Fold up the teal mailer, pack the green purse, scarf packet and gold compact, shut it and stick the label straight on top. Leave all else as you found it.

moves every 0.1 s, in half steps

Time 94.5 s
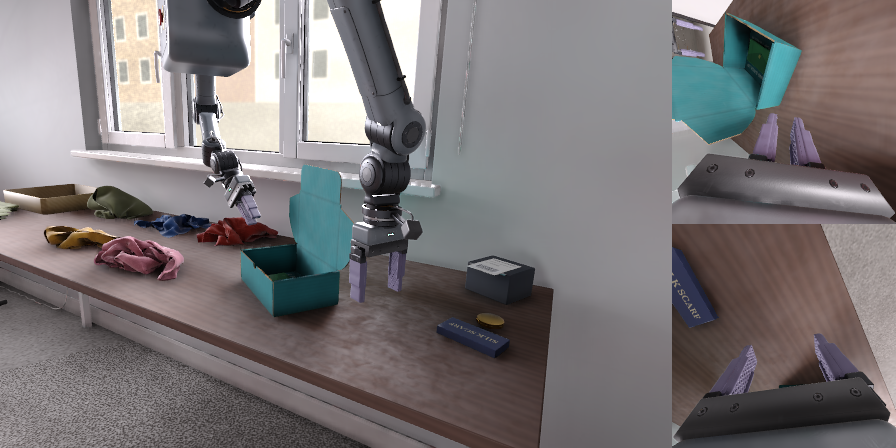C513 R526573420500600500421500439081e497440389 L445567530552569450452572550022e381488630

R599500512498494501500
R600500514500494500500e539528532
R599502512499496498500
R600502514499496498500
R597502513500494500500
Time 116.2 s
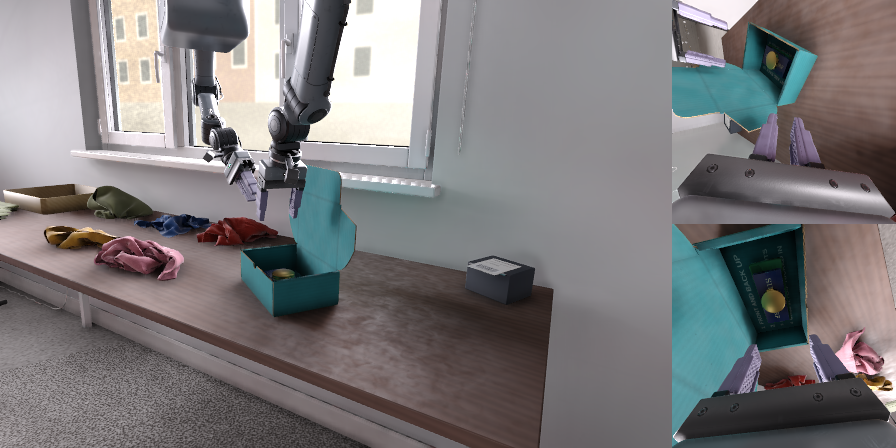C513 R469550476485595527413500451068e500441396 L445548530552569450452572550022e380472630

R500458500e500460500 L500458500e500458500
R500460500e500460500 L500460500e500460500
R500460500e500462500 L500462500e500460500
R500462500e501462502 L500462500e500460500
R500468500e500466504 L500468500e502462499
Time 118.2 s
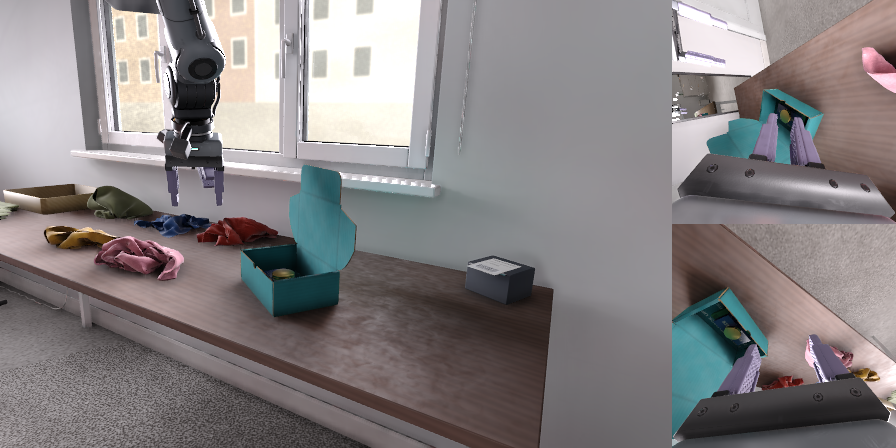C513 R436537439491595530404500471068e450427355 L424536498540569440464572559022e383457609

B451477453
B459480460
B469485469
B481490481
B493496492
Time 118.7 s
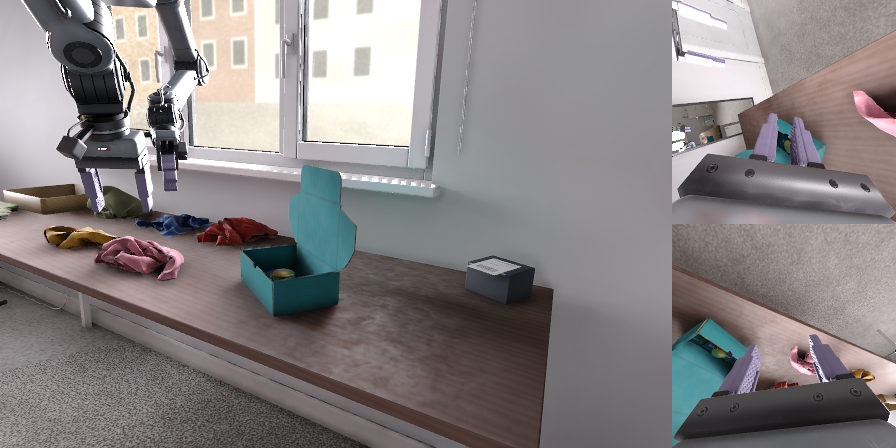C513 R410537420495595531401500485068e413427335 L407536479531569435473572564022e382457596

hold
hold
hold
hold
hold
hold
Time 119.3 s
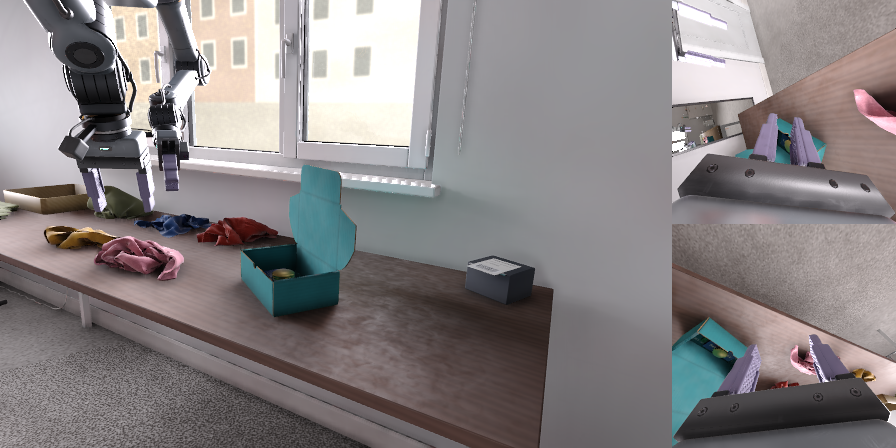C513 R411537420495595531401500485068e413427335 L408536480531569435473572564022e382457596

R542502507497496499475 L520504518511520495522
R582504515492490498500 L542508538523540491500
R608506523492488498500 L561508549526546489500
R601506520492488498500 L554508549527548490500
R597506516492488498500 L548510548528548492500
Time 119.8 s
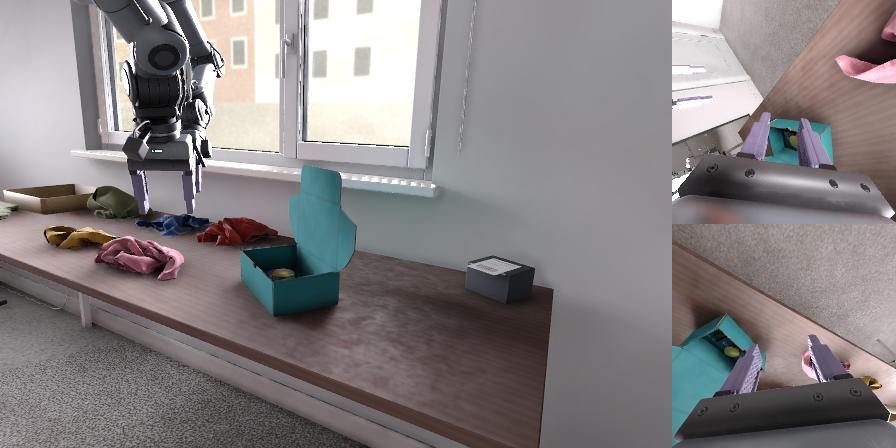C513 R428539424494596526402500478066e424433341 L416537487518577439497562578039e394451600

R598504517492488498500 L552510550529546489500
R599504519490490499500e567516548 L554508549529546489500e570478495
R598506517490490499500e567512552 L552508550527548490500
R600506518491488496500 L555508551527548490500
R598506517492488498500 L554508549528546492500
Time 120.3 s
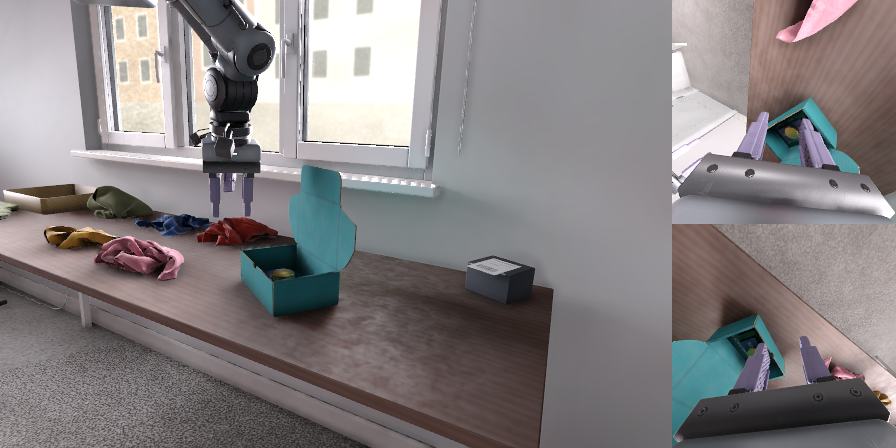C513 R458540429494598517406500466043e440437355 L432540502502591459543536583044e411445598

R598504517492488498500 L554506549528546492500
R599504516492488498500 L556506550527546490500
R596506518492488498500 L554508549527546490500
R596506518491490496500 L552508546527546490500
R597504520489488497500 L553504540525542491500
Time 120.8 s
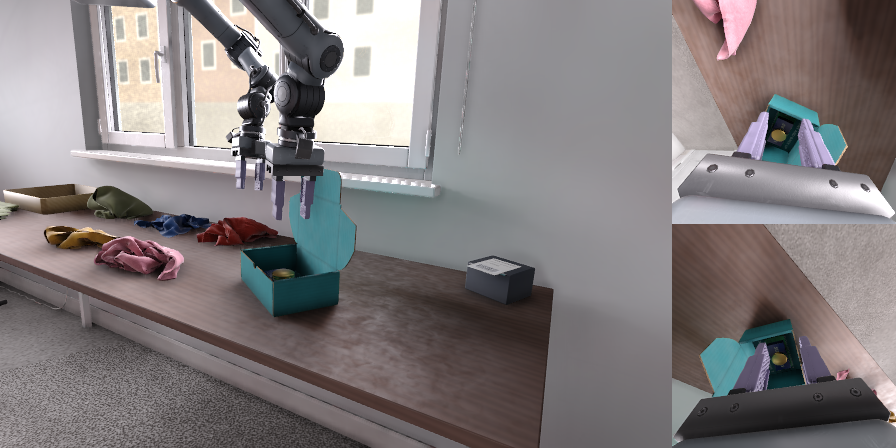C513 R485542434494599508410498456043e455439372 L446542516498599484578512561044e426442591

R596502526489488497500 L556502534521534492500
R586500544 L570500525511520495500e539484476
R574498560 L580498516e536484478
R567496574 L589494511502500499500e534488475
R557494573 L582494508e530490472
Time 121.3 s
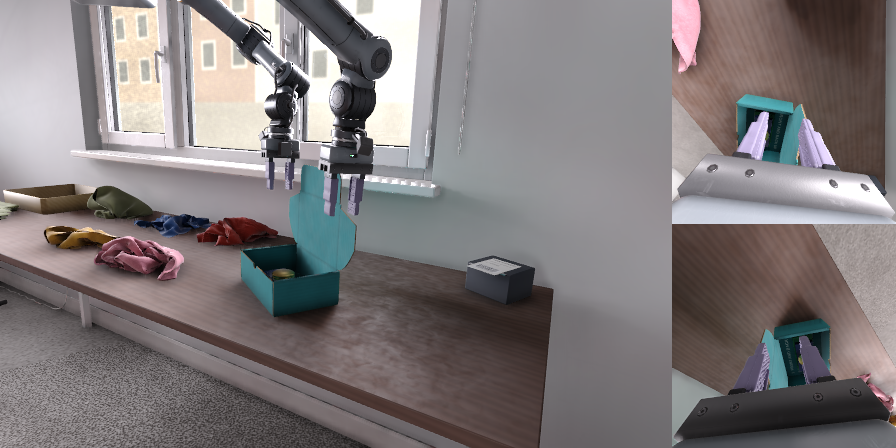C513 R507542447494600503413497452043e466438399 L466542522500600494587503548044e436438585

R533496546 L549496503
R511500514 L516500499
hold
R499500498500498500500
hold
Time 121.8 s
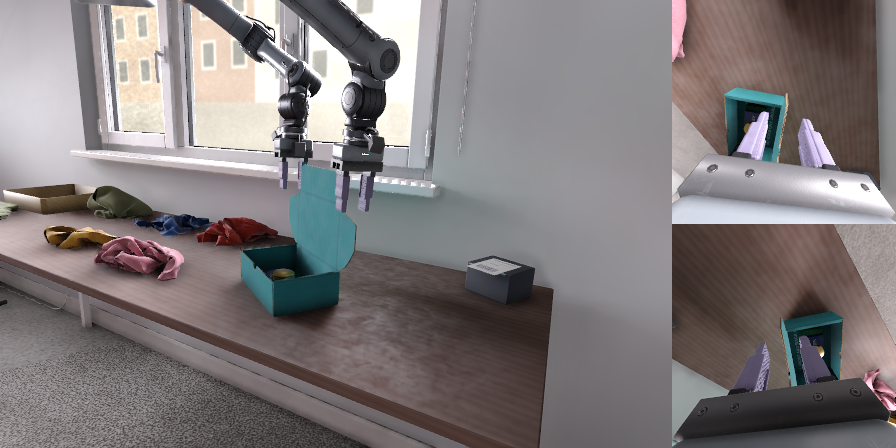C513 R511541453495600503413497451043e467437408 L473541522500600494587503548044e439437582

hold
hold
hold
R503500501 L501500502
hold
L501500502
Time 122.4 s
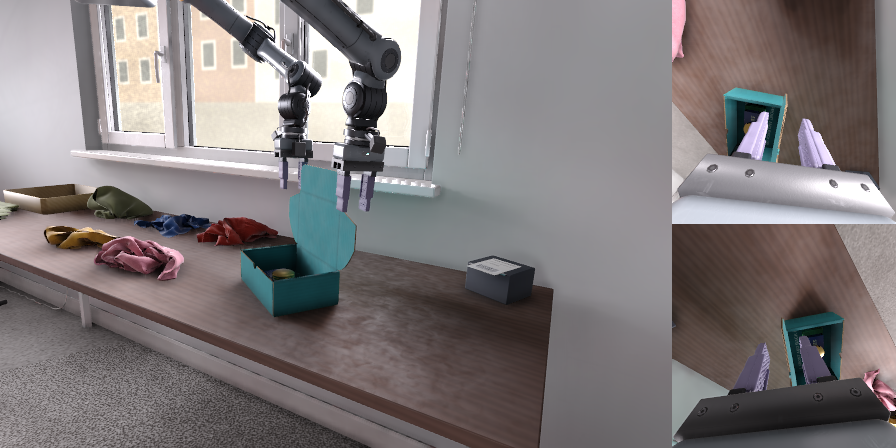C513 R512541453495600503413497451043e467437409 L473541523500600494587503549044e439437582

hold
hold
R499540503500500500486 L500538500498500501486
R496574505498500501472 L500572500499500503472
R490562504 L494562499
R498530501 L499530498
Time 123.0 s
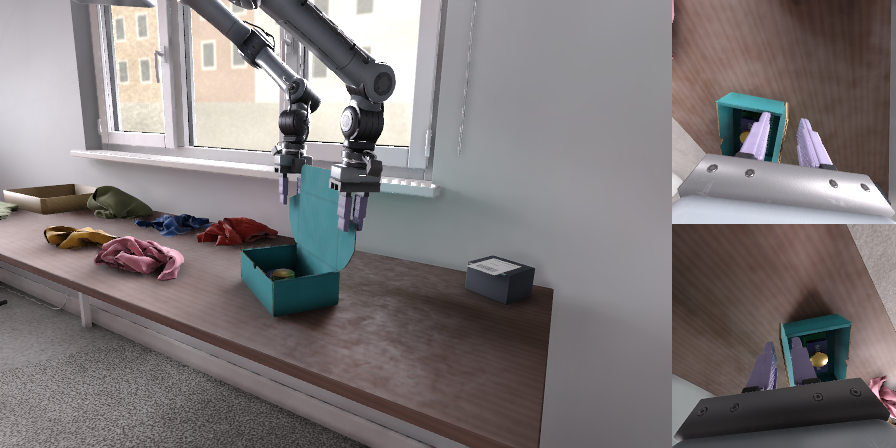C513 R511552454494600502413496451017e464442418 L473552522499600494587504548032e438442578

L504510500
R501504502
hold
R500500500500500500485 L500500500499500498484
hold
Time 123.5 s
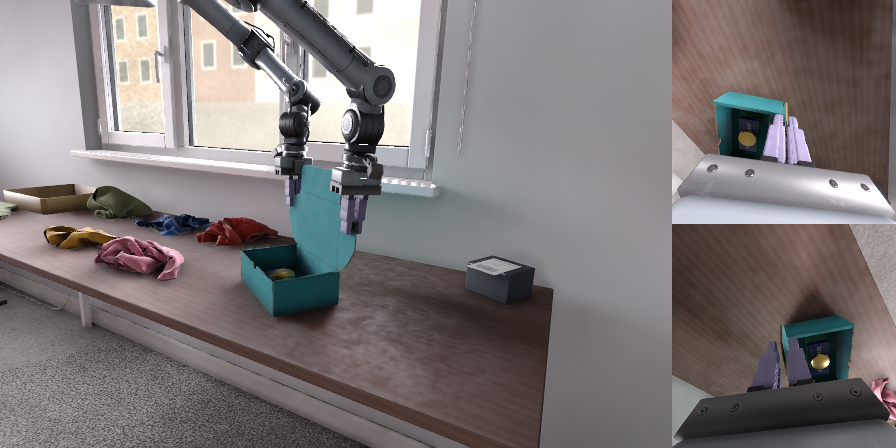C513 R511553454494600502413496451015e464442420 L473553522499600493587504549006e438443578

hold
L500500500
hold
hold
R500500500502502499500 L499500498500498500500
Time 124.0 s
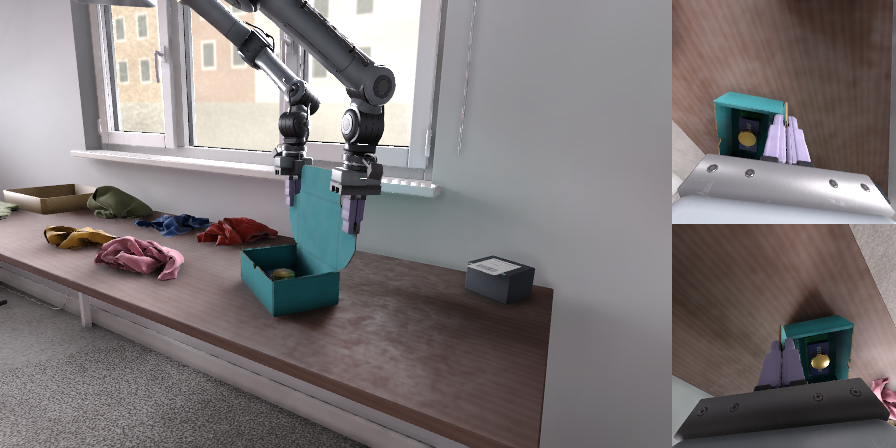C513 R511553454494600502413496451006e464442420 L473553522499600493587504548006e438443578

R493500497502514499500 L494500494502486499500
R485500495501528497500 L489500490503472498500
R480500494502536496500 L485500488502464496500
R480502494502538496500 L484500486502462496500
R481502495502536496500 L486500485502464496500e493510500
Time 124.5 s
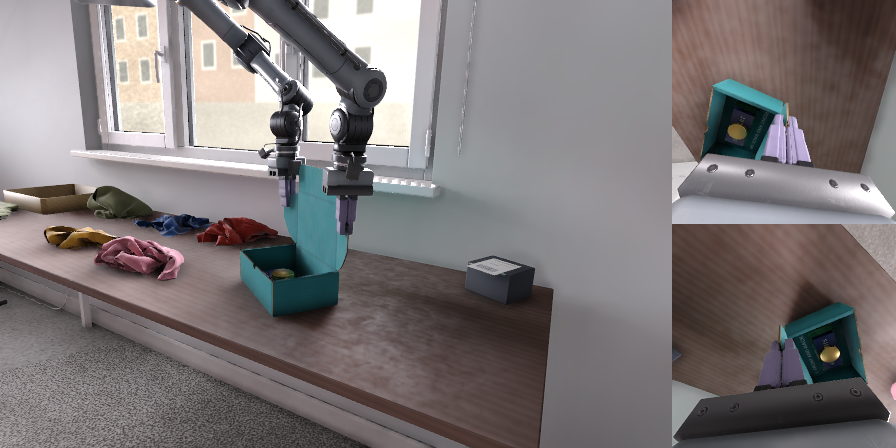C513 R508553452498600505403499474006e462445407 L470553520503600496573500569006e435446579

R480502498504536495500e490510452 L488500484502464496500
R480502498504536495500e487510456 L488502481501462494500
R478502499505536497500 L488502481501464494500
R477502500505536497500 L488502481501464494500
R478504502507536496500 L488502481500464493500
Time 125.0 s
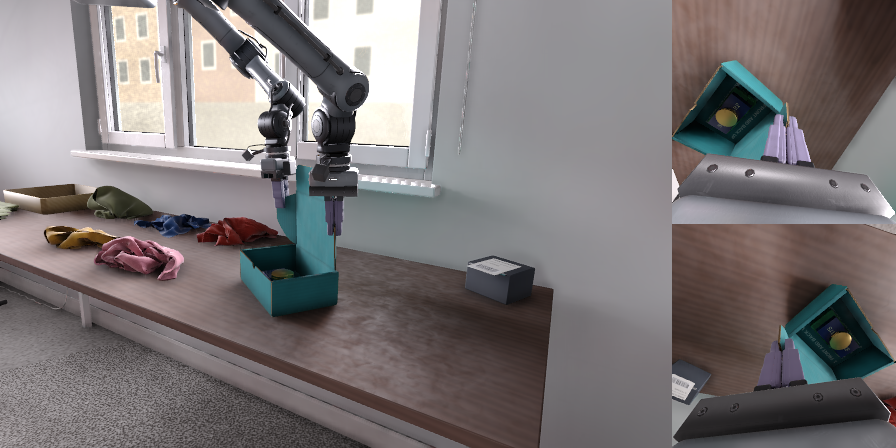C513 R503553451505600507400504508006e458448395 L466553517509600500545496589006e432450578

R479504504507536496500 L490504480500464493500
R479506504507534496500 L492504479500464493500
R480506505507534496500 L494506478499464491500
R478506506509536495500 L494506478499464491500
R478508506510536496500 L494506478499464491500e493518481
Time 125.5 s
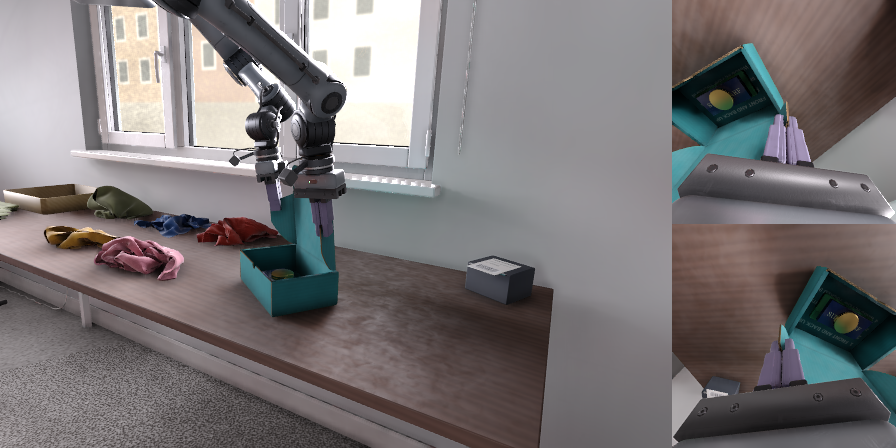C513 R497554451514598511411508545006e451453387 L464554511517598505508493599006e428456575

R478508506510534496500 L495506480499466491500
R479508508510534496500 L496506482499466491500
R480508510510534496500 L496508479498466489500
R480508510510534496500 L497508480498464489500
R480510510510534496500 L498508482498464489500
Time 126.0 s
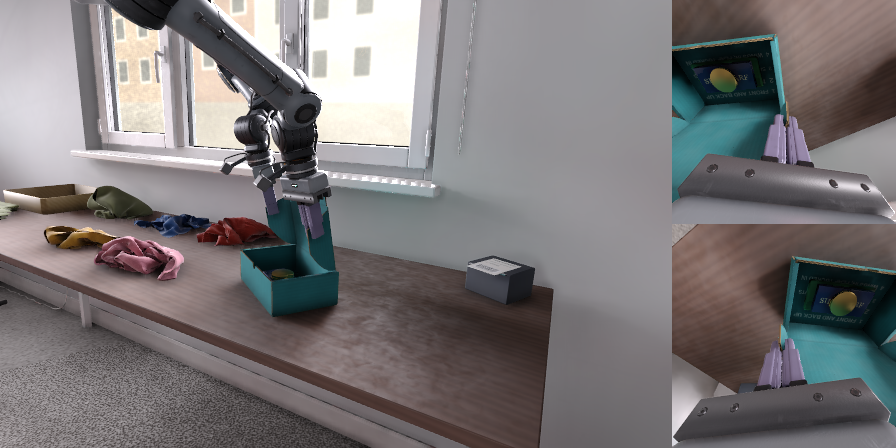C513 R492555453522597514431505572006e443458381 L462556507523597511475495597006e424461570

R483510510511534498500 L498508482496466490500
R483510510511532498500e478514490 L498508482496466490500e491516482
R482512509513530494500e475512487 L497510483499470487500e494514483
R481516507514524489500 L494514483501474483500e491514485
R478524502517514482500 L488522484507484477500e503506482
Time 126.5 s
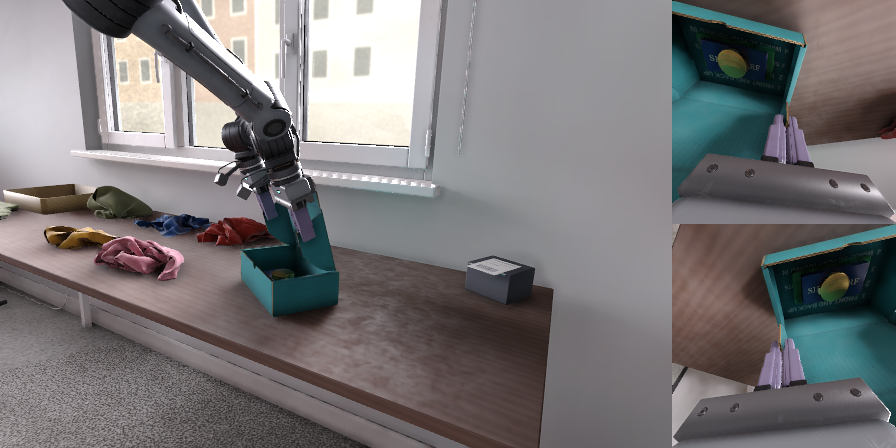C513 R488558454534592518454499589006e436462377 L461558502533593519449501586006e421466566

R476530496518504475500 L482528485514496473500
R478534490516500469500 L479530489518500468500
R480534491518498468500 L483532492518500468500
R484536493518498468500 L485532495518500468500
R484536493518498468500 L488532496519500470500
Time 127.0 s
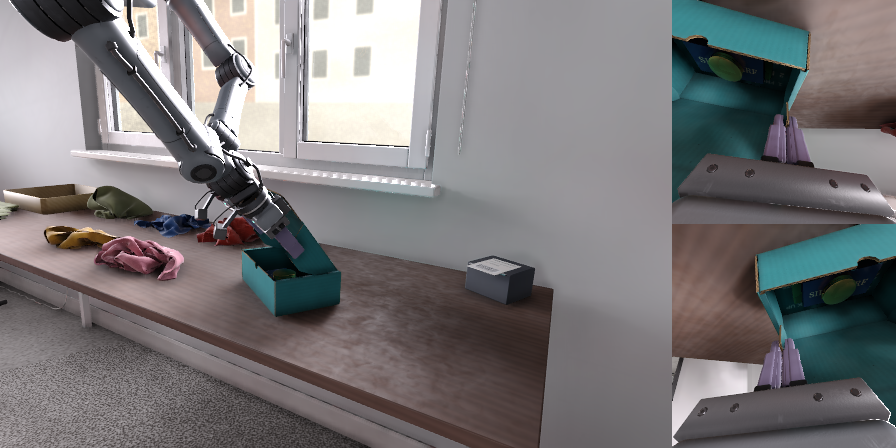C513 R484565452556577531454497589006e426465372 L457565499556577532448502586006e429466551

R485536495515500467500 L488532496519502470500
R487532494514500470500 L489530493515502472500
R490520499509498480500 L492516495508500483500
R496508500 L498504497503500493500
hold
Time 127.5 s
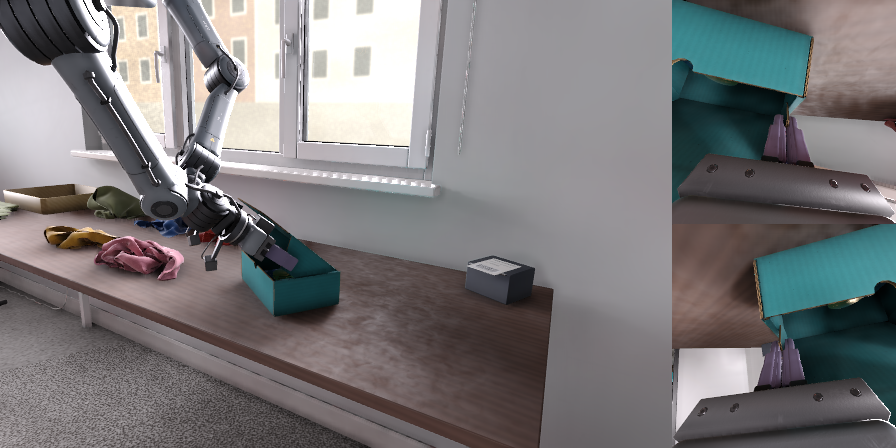C513 R481571451570560539453497588006e418471378 L455571498570560539449503586006e426470535

L502498499500500500500
hold
L500500500500500500518
hold
hold
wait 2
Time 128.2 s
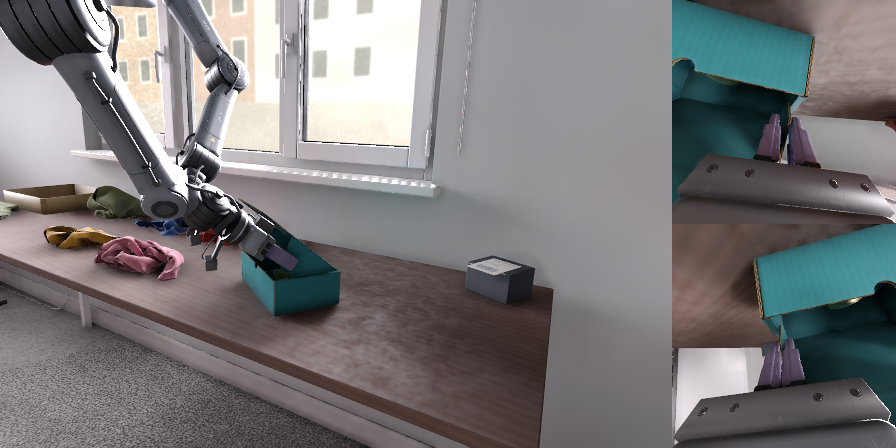C513 R481571451570560539453497588006e418471378 L455571498570560539449503586016e426470535

hold
L485490498501502502500
L459472495505504504500
L449468508514512508500
L459482537525520513500
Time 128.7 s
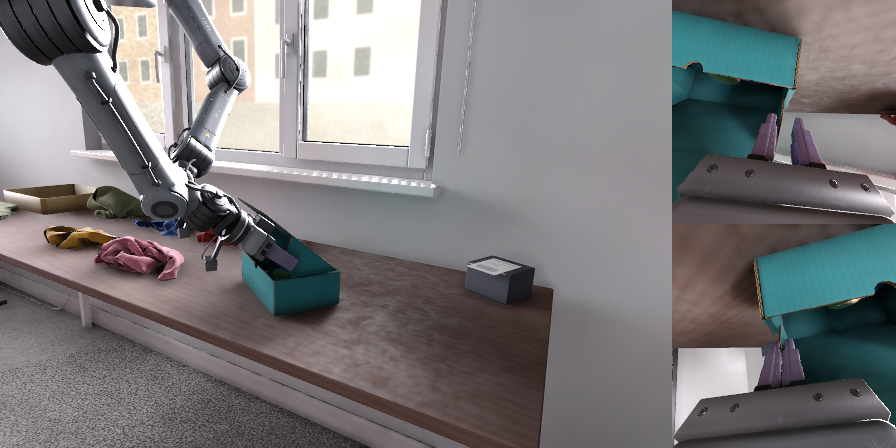C513 R481571451570560539453497588006e418471378 L448566498570560539453497588024e427469539

L480496552519526519500
L496502547501528525500
L511500540487526529500
L514498538480524533500e553434578
L517498539479524534500e544430583
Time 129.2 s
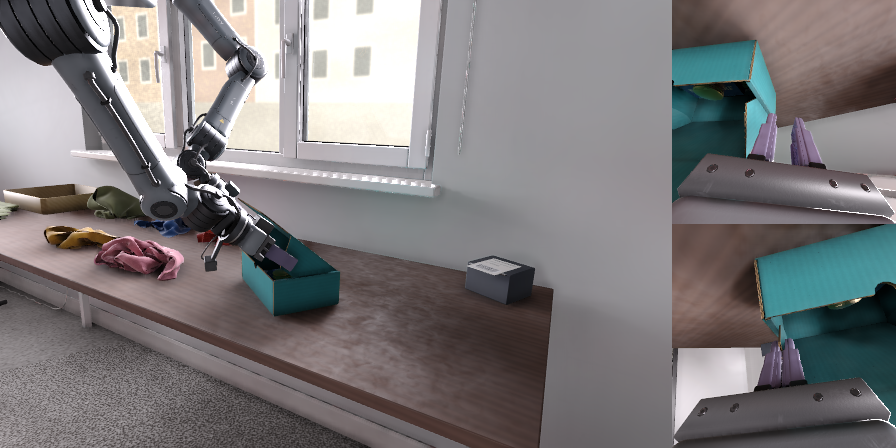C513 R481571451570560539453498588006e418471378 L447566510561576521479490597024e437458555

L517498539479524534500e531428584
L518496536476524534500e511434587
L517494534476524534500e493442591
L525494525475522532540e479456584
L544494506474518530540e475470562
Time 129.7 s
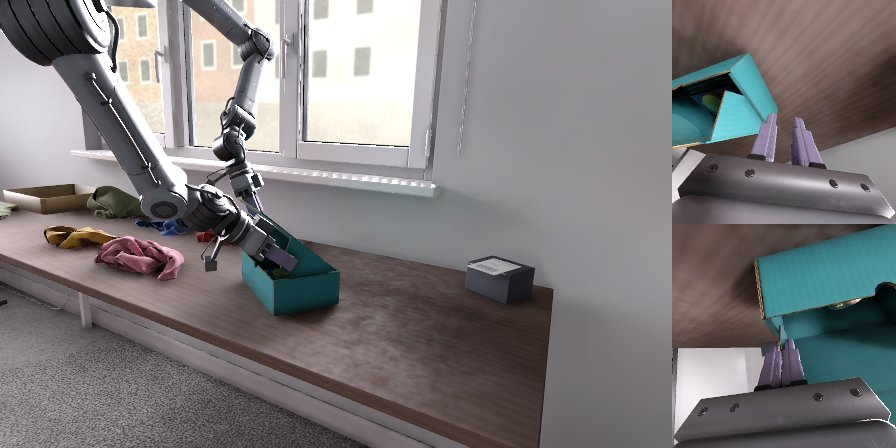C513 R481571451570560539453497588006e418471378 L452564519536593492502508600024e439442579

L561494488473514528540e478488537
L574496468472508524540e486508508
L580498458471504522540
L582498454471504522540
L585496455471504522531
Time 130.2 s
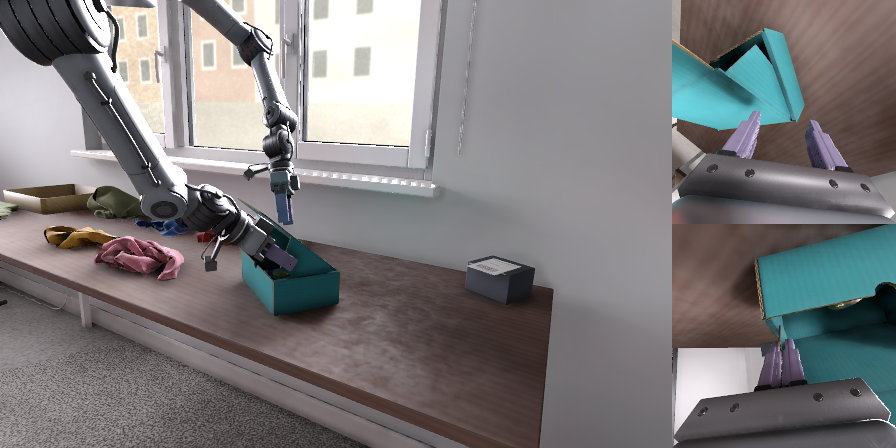C513 R481571451570560539453498588006e418471378 L470564513515593468505532595064e438442579

L582496454472504524500
L571506447479502520500
L556522435490502511500
L537542430499500503500
L522556437506500499500
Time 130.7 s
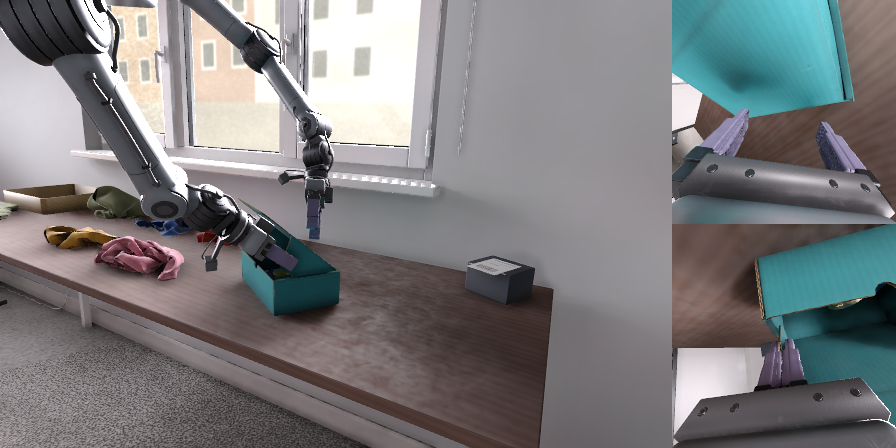C513 R481571451570560539453498588006e418471378 L490568495499587451501549587094e445450553

L508552455507500500500
L493534474504500500500
R500502500500500500518 L490516492
L493506500
hold
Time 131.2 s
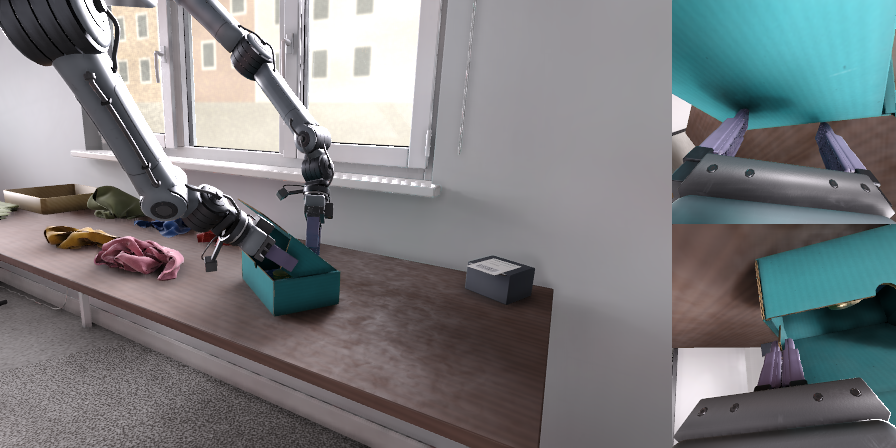C513 R481571451570560539453498588006e418471378 L490575488499589454501546589094e443455539

L496504500
hold
hold
R490488487498498501500e506490482
R473470467494496499500e501476452
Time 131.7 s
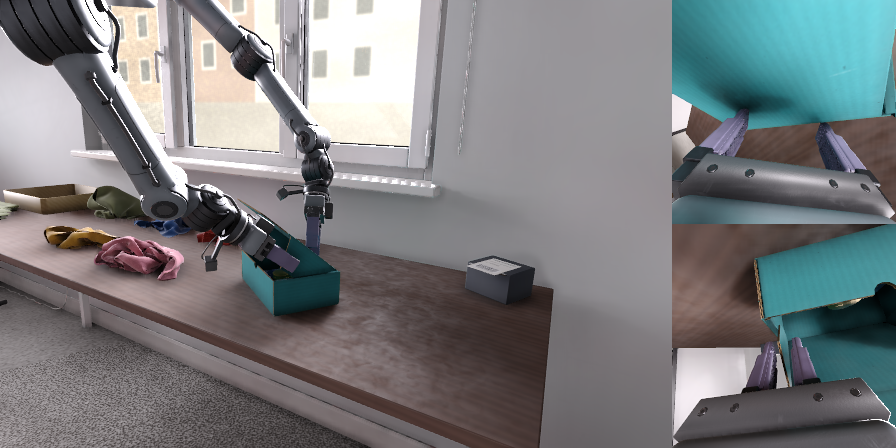C513 R481570450570560539452498588024e418470377 L490575488499589454501546589094e443455539

R476466446486488492500e500468443
R497478441475478487500e511468453
R507478439476484496500e515458448
R491462440488498519500e512442427
R468448440498510534500e504424415
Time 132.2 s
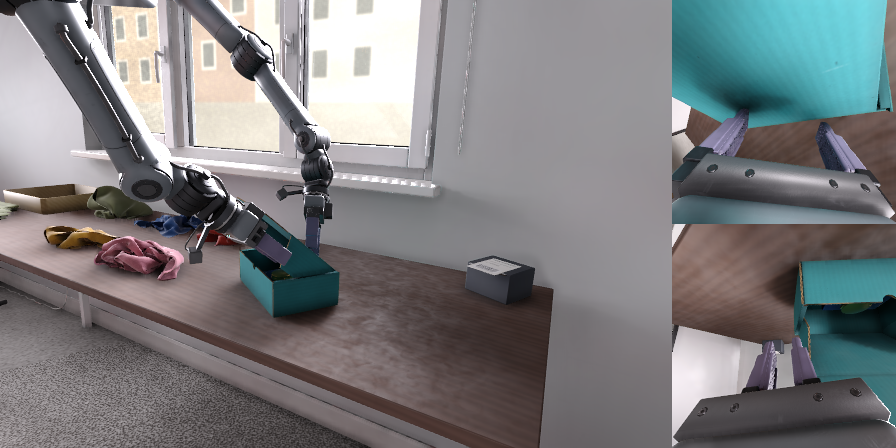C513 R477562435565566536444511582024e421459360 L489576488499589454501546589094e443455539

R459438441501516539500
R456440459498514543476
R455448483495510545500
R459454513491506546500
R460464539485502544500e555486518
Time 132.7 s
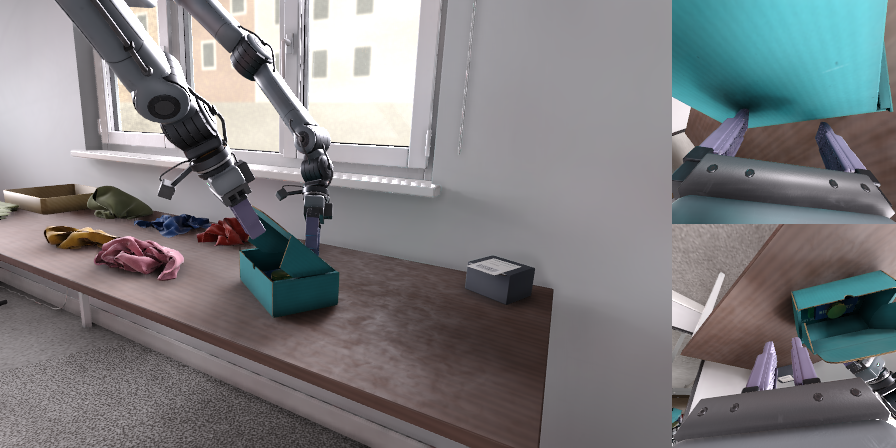C513 R466546427538589527452493588021e422441345 L489576488499589454501546589094e443455539

R462470556482498544500e587502550
R463476565481496545500e598518578
R461484571478498544500e593536605
R459494579479498546500e592538627
R456500586479498546500e586532644
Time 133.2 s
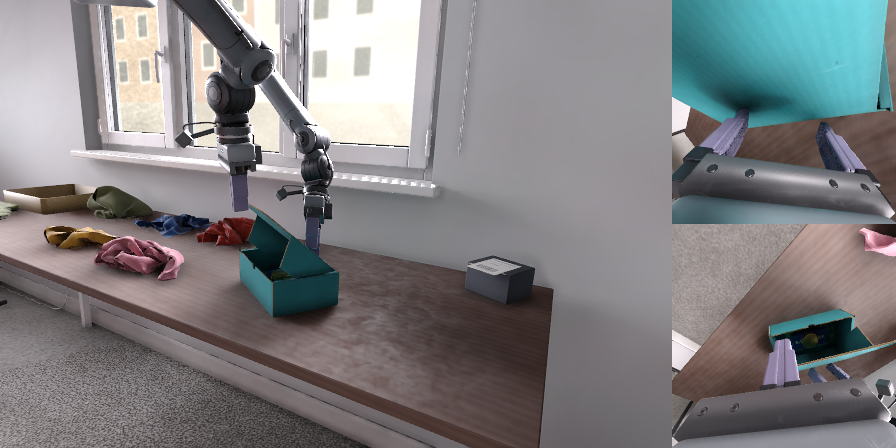C513 R455541445499599512454489588000e445446367 L489576488499589454501546589094e443455538

R457500587479498546500e581514654
R453500592479498546500e576492662
R458500592479498546500e562480669
R465498573483498537500e537480640
R483496537491498520500e515488573
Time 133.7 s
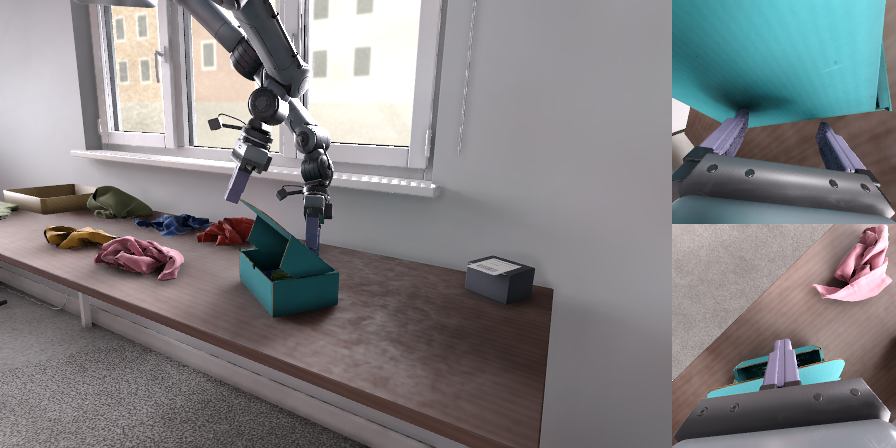C513 R444541467460592493456488589000e462445408 L489576489499589454501546589094e443455538

Re504496518
R499500498
hold
hold
R499522498497500507500e498502520 L492500495
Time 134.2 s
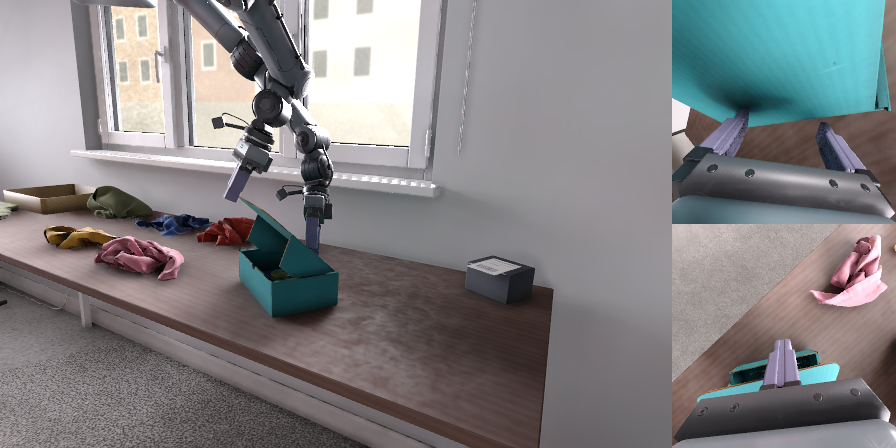C513 R444541468458590492456488589000e463445410 L489576488499589454501546589094e443455539

R500542496493500511500e493508542 L487500490502498499500
R503536501496500509500
R507520503499500503500
R510516501502500496500
R506522499502500492500
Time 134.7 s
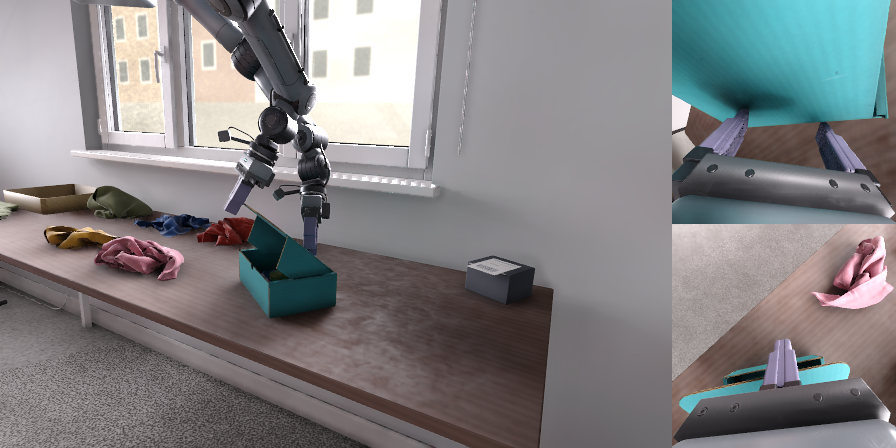C513 R444548468453588490457487589000e461447417 L488575487501589454500546589094e443455541

R500534496504500488500
R498546497509500485500 L493504497
R500552500513500480500
R506554506515500474500
R516554511517502473500
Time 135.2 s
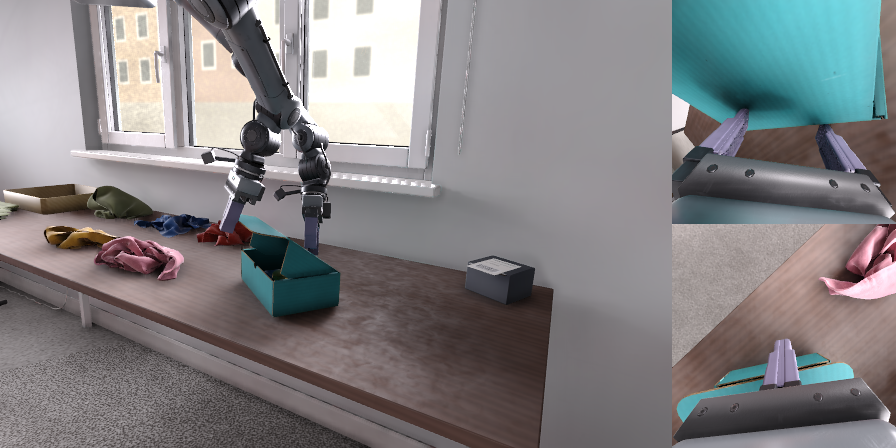C513 R442558466464593495454487588000e458451410 L489575488501590455501545590094e443455541

R523550514517502471500
R528544515517500471500e490510476
R529538517519500470500e491508477
R530530519519502470500
R526522515515502472500
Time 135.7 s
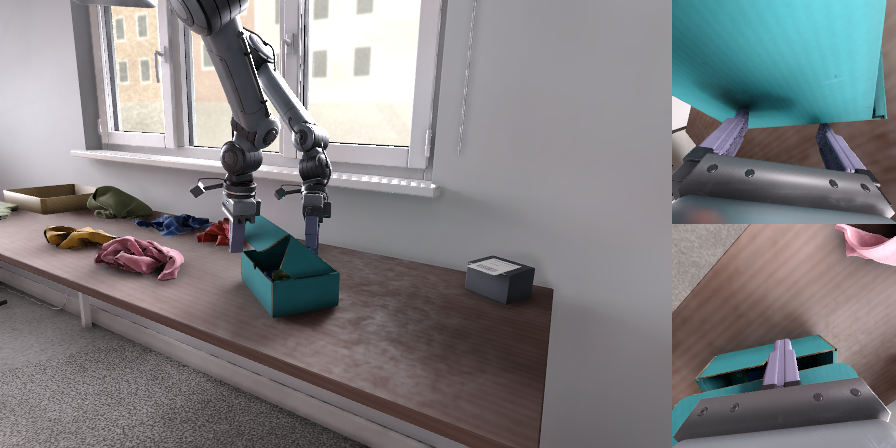C513 R447572470492599512451486586000e454455403 L489575488501589454500546589094e443455542

R518512510510500482500
R510502505505500492500
hold
hold
R520508509501504490500
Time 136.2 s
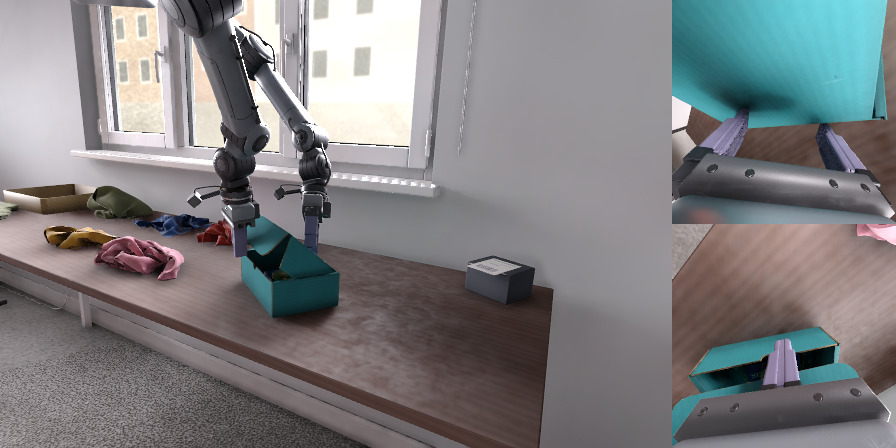C513 R449574471500599516450486585000e453456401 L489575488501589454500546589094e443455542

R534518517501506483500
R540512523498504492500
R537500522496502505534
R527486517499502503500 L492512495504504502500
R510478505501500497500 L494518494506506501500
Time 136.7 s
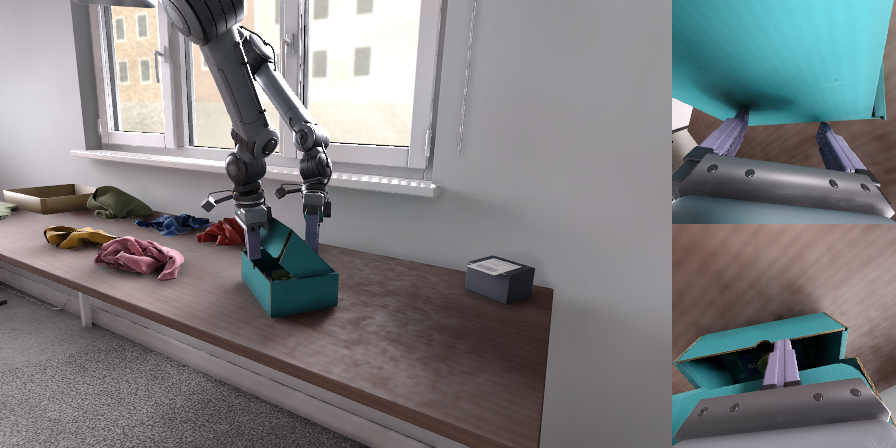C513 R456576475505599515452489587000e452457406 L489574488500588453500547588094e443455541

R503476501502500496500e513486490 L492522491507506500500
R502478499502500496540 L491522494
R500494496503500493536 L490524495507504500500
R494512494504500491500 L490526495509504499500
R489520493504500491500 L488526496e486512455
